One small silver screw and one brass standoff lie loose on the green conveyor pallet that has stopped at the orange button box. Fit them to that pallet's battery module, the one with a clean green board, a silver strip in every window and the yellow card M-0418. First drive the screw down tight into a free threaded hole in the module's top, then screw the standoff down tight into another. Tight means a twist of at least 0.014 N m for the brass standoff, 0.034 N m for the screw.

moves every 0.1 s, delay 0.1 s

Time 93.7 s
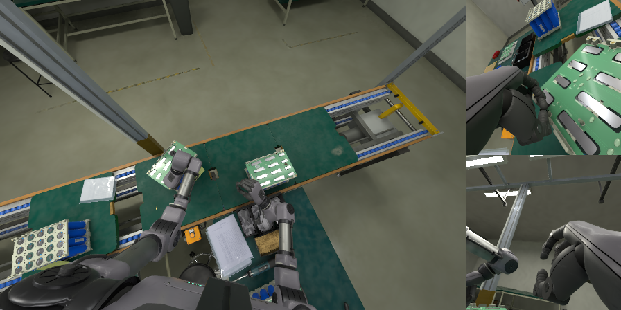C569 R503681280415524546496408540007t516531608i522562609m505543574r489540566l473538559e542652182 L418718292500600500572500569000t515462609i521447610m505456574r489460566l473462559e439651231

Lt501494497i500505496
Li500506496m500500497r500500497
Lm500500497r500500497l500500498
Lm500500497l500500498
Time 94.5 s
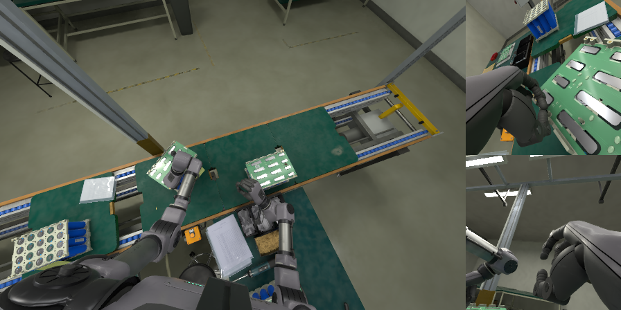C569 R503681280415524546496408540007t516531608i522562609m505543574r489540566l473538559e542652182 L418718293500600500577500564000t515462608i521448609m505456567r489460559l473462554e440652229

L498500500500551500500
L498500500500554500500
L498500501501554500500m500499498r500499499l500499499
L498500501501554500500
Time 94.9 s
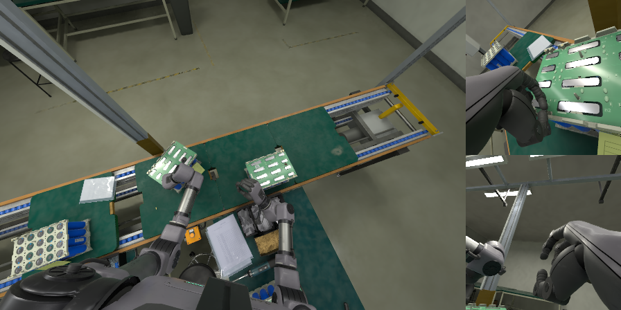C569 R503681280415524546496408540007t516531608i522562609m505543574r489540566l473538559e542652182 L417718293501600499600500502000t515462608i521448609m505456564r488459557l473461552e440653213

L498500501501555500500
L498500502501556500500
L499500502501554500500
L499500502501555499500
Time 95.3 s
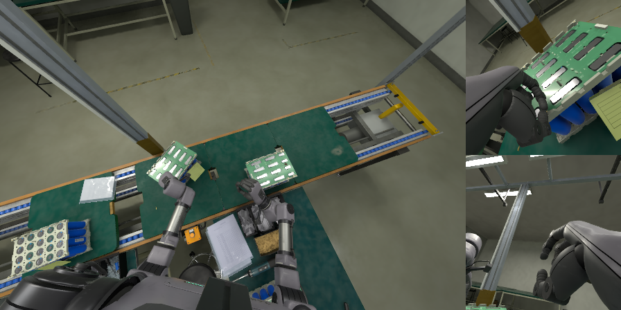C569 R503681280415524546496408540007t516531608i522562609m505543574r489540566l473538559e542652182 L417718293500600499573499432000t515463608i521448609m505455563r488458556l472460552e431651197

L499500502501555499500
L499500502501555499500
L500500502500554499500
L500500502500554499500
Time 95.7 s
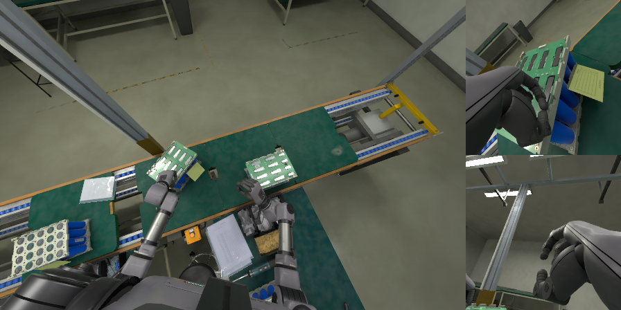C569 R503681280415524546496408540007t516531608i522562609m505543574r489540566l473538559e542652182 L417718294499600500504500400000t515463608i521448609m505455563r488458556l472460552e413646192

L501500501500555499500
L501500501499555499500
L501500500499554499500
L501500500499554498500
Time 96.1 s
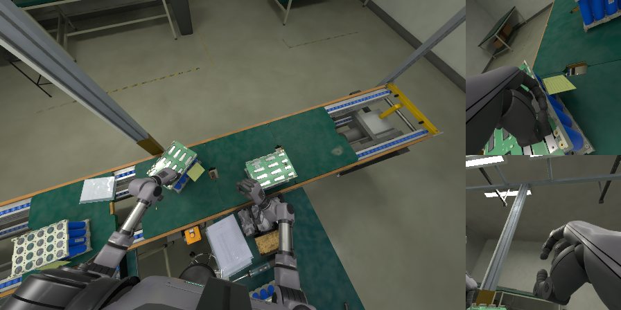C569 R503681280415524546496408540007t516531608i522562609m505543574r489540566l473538559e542652182 L417718294498600500433499426000t515462608i521448609m505455563r488458556l472460552e395640203

L501500499499555498500
L501500499499555499500t501496499i500504499m500500501
L501500499499556500500t501497499m500500502r500500501l500500501
L500500499498555500500m500500503r500500502
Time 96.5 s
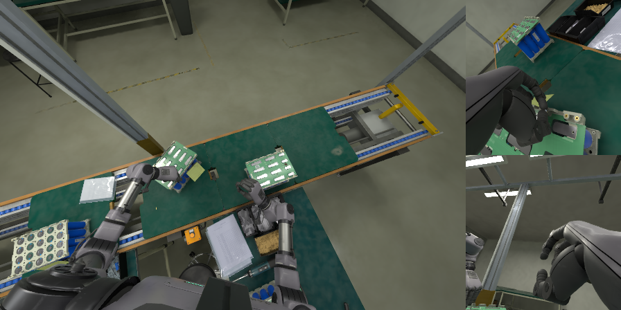C569 R503681280415524546496408540007t516531608i522562609m505543574r489540566l473538559e542652182 L418718294499600501400500493000t515462608i521448609m505455563r488458556l472460552e394641220

L500500499498555500500
L500500499498548500500m500501502r500501502l500501501
L500500499499541500500
L499500499499524500500
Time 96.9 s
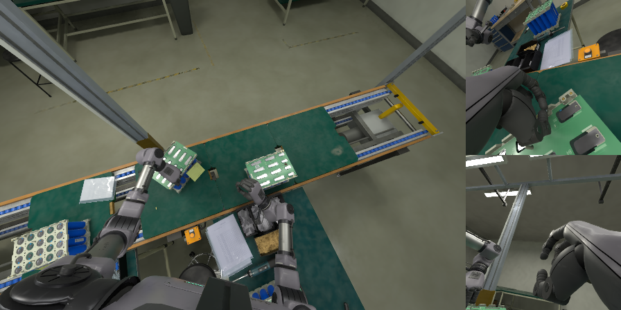C569 R503681280415524546496408540007t516531608i522562609m505543574r489540566l473538559e542652182 L419718294500600501422500562000t515461608i521448609m505456566r488458558l472461553e408645236

L499500500
L499500500499502501500
hold
hold
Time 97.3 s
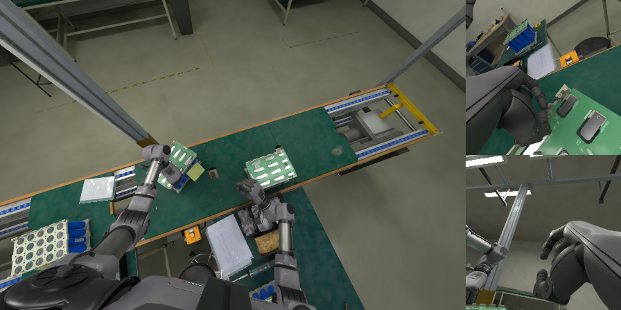C569 R503681280415524546496408540007t516531608i522562609m505543574r489540566l473538559e542652182 L419718293501600500437500578000t515461608i521448609m505456566r488459559l473461553e413645240

hold
L499499501
hold
L499498501
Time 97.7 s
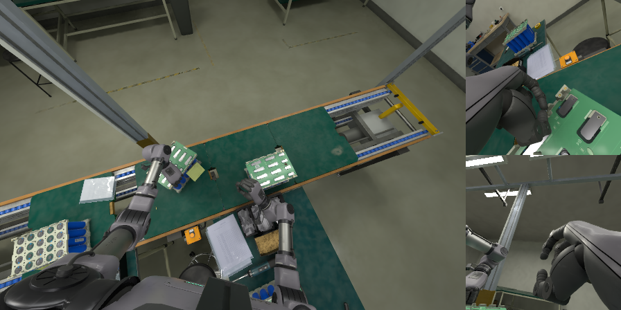C569 R503681280415524546496408540007t516531608i522562609m505543574r489540566l473538559e542652182 L419718293500600500437500578000t515462608i521448609m505456567r488459559l473461553e414646240

hold
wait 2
Ll500500501
L500498500
L500497500l500499500
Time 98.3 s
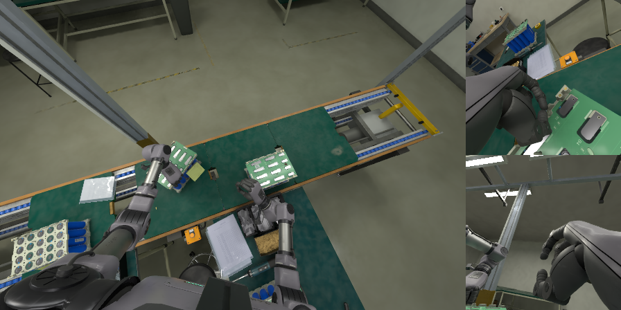C569 R503681280415524546496408540007t516531608i522562609m505543574r489540566l473538559e542652182 L419718293500600500437500578000t515462608i521448610m505456567r488459559l473461553e413645240

L500496500m500499499r500499499
L500496500l500500499
L500495500l500500499
L500495500i500503498
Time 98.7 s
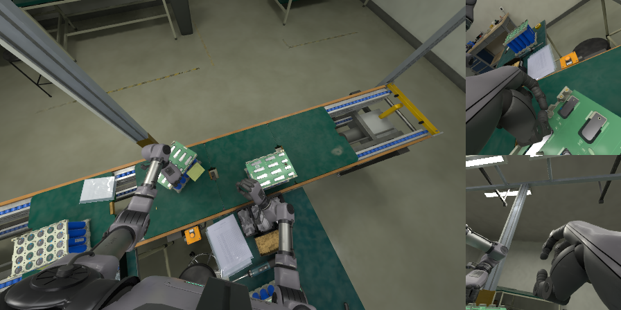C569 R503681280415524546496408540007t516531608i522562609m505543574r489540566l473538559e542652182 L419716293500600500437500578000t515462608i521448609m505456566r488458558l472460553e413646239

L500494500500499500500
L499495500500497500500
L497495500500495500500t502497499
L495497500500490500500
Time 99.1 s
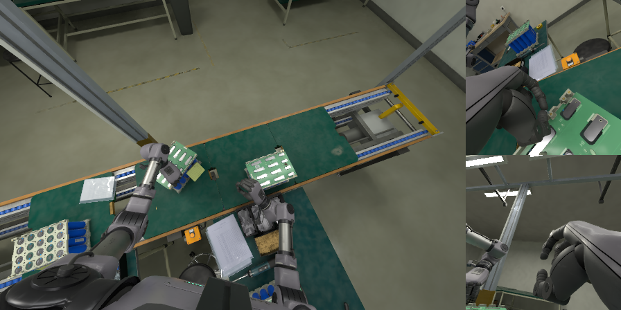C569 R503681280415524546496408540007t516531608i522562609m505543574r489540566l473538559e542652182 L419714293500600500436500577000t515462608i521448609m505455566r488458558l472461553e411645238

L493499500500486500500
L492501499499483500500l500500501
L492501500500482499500
L492500500500481499500
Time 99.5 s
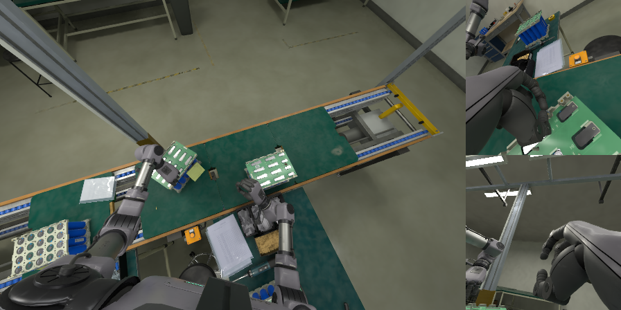C569 R503681280415524546496408540007t516531608i522562609m505543574r489540566l473538559e542652182 L416714293500600500423500564000t515462608i521448609m505455566r488458558l472461553e405644236

L491500499500480500500
L491501500500481500500
L492501500501481500500
L492501500501481500500
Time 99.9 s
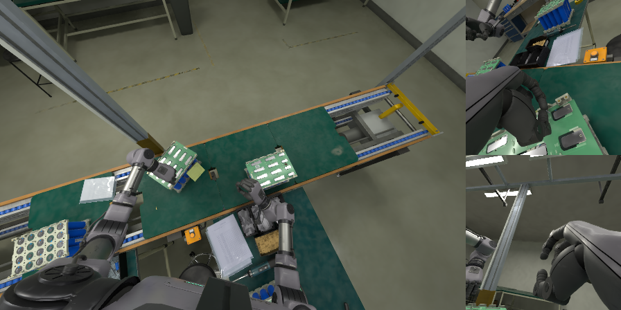C569 R503681280415524546496408540007t516531608i522562609m505543574r489540566l473538559e542652182 L413714293500600499409500541000t515462608i521448609m505455566r488458558l472460553e397641231

L491500499500481500500
L491500500500481499500
L491500500501481499500
L492501499501481500500
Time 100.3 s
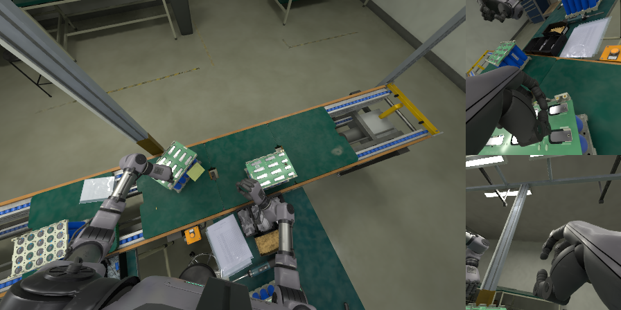C569 R503681280415524546496408540007t516531608i522562609m505543574r489540566l473538559e542652182 L409714293500600500401500515000t515462608i521448609m505455566r488458558l472460553e390637226

L492501499500481500500
L492501500500481500500
L491501500500481500500
L492501499501482500500
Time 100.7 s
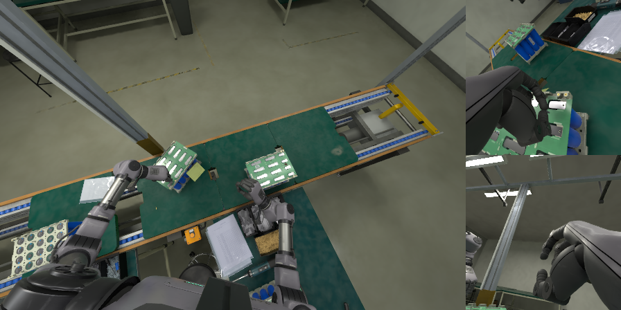C569 R503681280415524546496408540007t516531608i522562609m505543574r489540566l473538559e542652182 L406714293500600500401500487000t515462608i521448609m505455566r488458558l472460553e383633220

L492500499501481500500
L491500499500481500500
L491501500500481500500
L492501500500482500500
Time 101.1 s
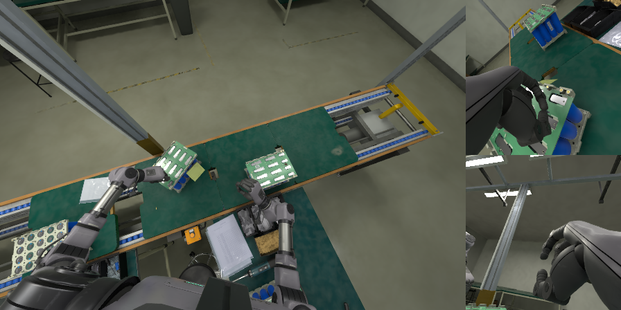C569 R503681280415524546496408540007t516531608i522562609m505543574r489540566l473538559e542652182 L402714293500600500408500462000t515462608i521448609m505455566r488458558l472460553e379629215

L494501500501484500500
L495503500501488500500
L497506499500493500500
L499505500500497500500
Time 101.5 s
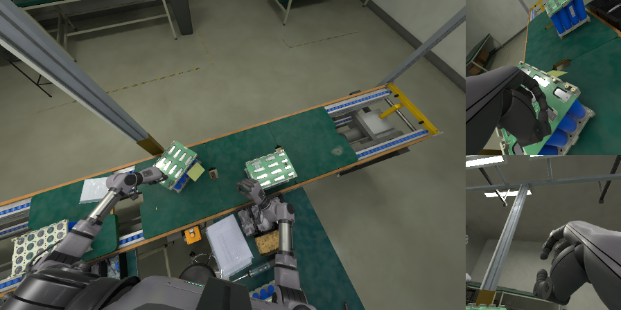C569 R503681280415524546496408540007t516531608i522562609m505543574r489540566l473538559e542652182 L399715293500600500419500442000t515462608i521448609m505455566r488458558l472460553e377627210

hold
L499500500
hold
hold
L500500500499500502500
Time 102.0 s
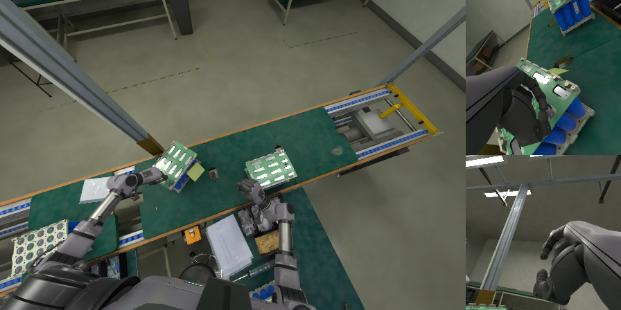C569 R503681280415524546496408540007t516531608i522562609m505543574r489540566l473538559e542652182 L399716293500600500420500440000t515462608i521448609m505455566r488458558l472460553e377628210

L500501501498500504500
L501501501497500505500
L501502501497500505500
L501502500496500506500
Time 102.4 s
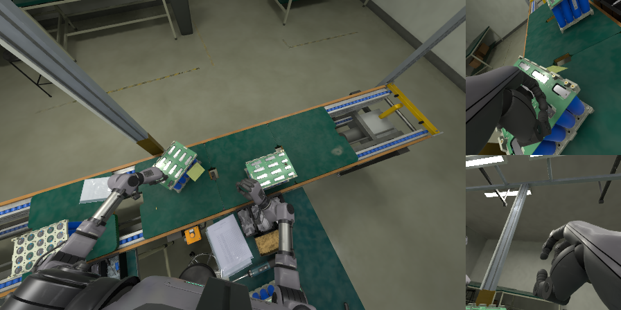C569 R503681280415524546496408540007t516531608i522562609m505543574r489540566l473538559e542652182 L399717293496600498420495440000t515462608i521448609m505455566r488458558l472460553e379629210

L500502500496500506500
L500501501497500506500
L500501501498500505500
hold
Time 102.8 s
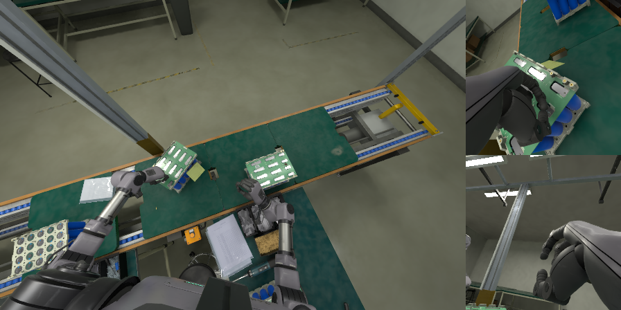C569 R503681280415524546496408540007t516531608i522562609m505543574r489540566l473538559e542652182 L399717293488599493421486440000t515462608i521448609m505455566r488458558l472460553e382632210

L500500500499500501500
hold
hold
L500501500
